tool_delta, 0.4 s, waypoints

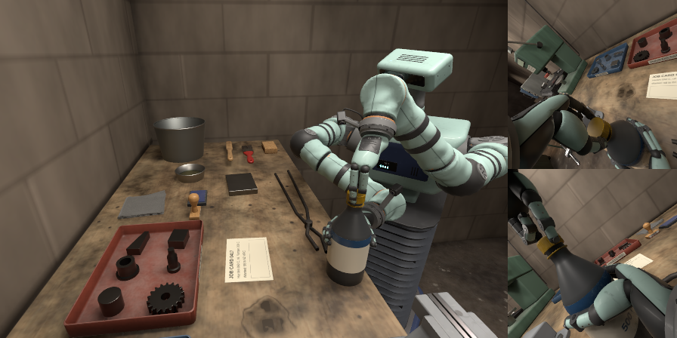R 198 361 452, -23 8 -97, -97 -1 23, 71, tips 20 1 105, 22 86 103, 7 83 106. L 197 255 462, 0 100 0, 46 0 89, 16, tips 11 -20 105, 15 -60 105, 6 -37 58. Camera 455, 0 40 92, 100 1 0

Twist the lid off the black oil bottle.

R487501502500500502485t496545494i495473502m497481498 L501498502500500500507t504505500i496494500m500500499
